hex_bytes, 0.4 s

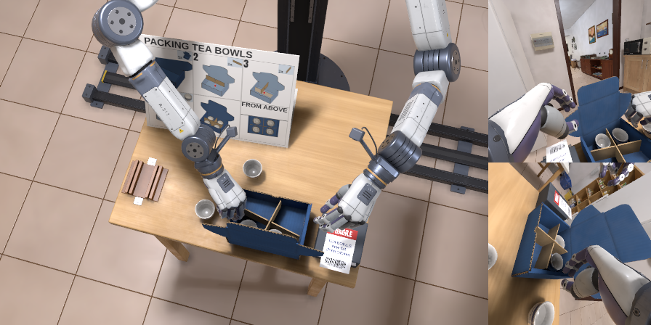R -111 1370 354, -15 94 -30, 76 -9 -65, 11, tips 15 34 124, 24 60 125, 6 60 125, -10 40 66, -22 39 59. L 116 1224 300, -62 77 -17, 29 42 86, 23, tips 15 -28 124, 24 -66 126, 7 -66 125, -10 -40 66, -21 -39 59. Base. Camera 1478, -5 94 33, 100 5 0

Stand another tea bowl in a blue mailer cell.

75854684C9A39C99E1E23800800800800800800800800800800800800800800800800800800800800800C2B800800800800800800800800800800800800800800800800800800
